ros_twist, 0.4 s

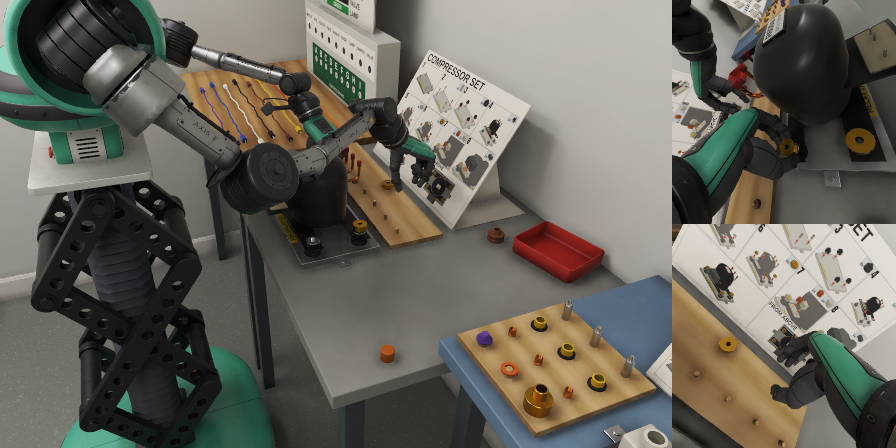R 594 -66 878, 0 0 -100, 98 17 0, 36, tips 14 21 124, 24 72 125, 6 73 125, -10 40 66, -21 39 59. L 443 62 858, 0 0 -100, -41 91 0, 23, tips 21 -29 124, 24 -69 125, 5 -64 124, -9 -41 58, -22 -41 53. Base. Camera 52 -1032 1485, 30 78 -55, 93 -36 -1

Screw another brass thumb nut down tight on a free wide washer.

right_twist: {linear: {x: 0.000, y: 0.000, z: 0.000}, angular: {x: 0.00, y: 0.00, z: 0.00}}
right_gripper: {position: 0.036}
right_thumb: {thumb_x: 0.000, thumb_y: 0.000, thumb_z: 0.000}
right_index: {index_x: 0.000, index_y: 0.000, index_z: 0.000}
right_middle: {middle_x: 0.000, middle_y: 0.000, middle_z: 0.000}
right_ring: {ring_x: 0.000, ring_y: 0.000, ring_z: 0.000}
right_little: {little_x: 0.000, little_y: 0.000, little_z: 0.000}
left_twist: {linear: {x: 0.000, y: 0.000, z: -0.001}, angular: {x: 0.01, y: 0.00, z: 1.36}}
left_gripper: {position: 0.029}
left_thumb: {thumb_x: 0.001, thumb_y: 0.009, thumb_z: 0.001}
left_index: {index_x: 0.000, index_y: -0.006, index_z: 0.000}
left_middle: {middle_x: 0.002, middle_y: -0.009, middle_z: 0.001}
left_ring: {ring_x: 0.000, ring_y: 0.000, ring_z: 0.000}
left_little: {little_x: 0.000, little_y: 0.000, little_z: 0.000}
cmd_vel: {linear: {x: 0.000, y: 0.000}, angular: {z: 0.000}}
